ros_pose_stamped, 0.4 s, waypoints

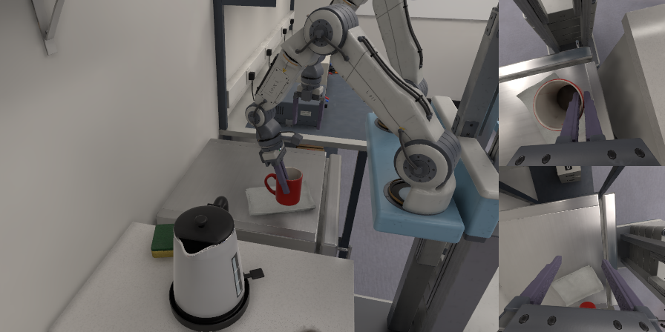R 559 -291 197, 0 0 -100, -97 24 0, 79. L 580 26 130, -36 6 -93, 14 99 1, 8. Camera 490 878 745, 20 -82 -54, -97 -23 0
right_pose: {position: {x: 0.5595, y: -0.2912, z: 0.1967}, orientation: {x: -0.615, y: 0.788, z: 0.001, w: 0.001}}
right_gripper: {position: 0.0789}
left_pose: {position: {x: 0.5802, y: 0.0257, z: 0.1296}, orientation: {x: -0.068, y: -0.981, z: -0.016, w: 0.183}}
left_gripper: {position: 0.0077}

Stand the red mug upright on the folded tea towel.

right_pose: {position: {x: 0.5597, y: -0.2912, z: 0.1966}, orientation: {x: -0.615, y: 0.788, z: 0.002, w: 0.001}}
left_pose: {position: {x: 0.6112, y: -0.0389, z: 0.0896}, orientation: {x: -0.068, y: -0.981, z: -0.011, w: 0.181}}
left_gripper: {position: 0.0008}
